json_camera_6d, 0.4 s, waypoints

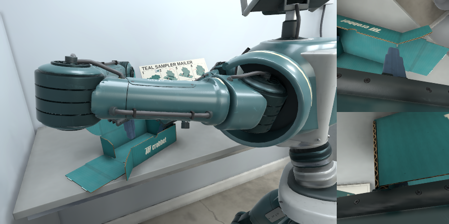R -29 82 967, -38 69 62, -64 29 -72, 9. L -119 71 719, 5 84 55, -63 45 -63, 0. Base. Camera 421, -7 -94 -33
{"right": {"position": [-0.029, 0.082, 0.967], "rotation": [0.671, 0.665, -0.328, -0.635, 0.289, -0.716], "gripper": 0.009}, "left": {"position": [-0.119, 0.071, 0.719], "rotation": [0.771, 0.313, -0.554, -0.635, 0.450, -0.628], "gripper": 0.000}, "base": [0.000, 0.000, 0.000]}

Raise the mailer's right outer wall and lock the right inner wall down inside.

{"right": {"position": [-0.029, 0.099, 0.976], "rotation": [0.661, 0.685, -0.307, -0.635, 0.292, -0.715], "gripper": 0.007}, "left": {"position": [-0.089, 0.142, 0.705], "rotation": [0.766, 0.198, -0.611, -0.612, 0.512, -0.603], "gripper": 0.000}, "base": [0.000, 0.000, 0.000]}
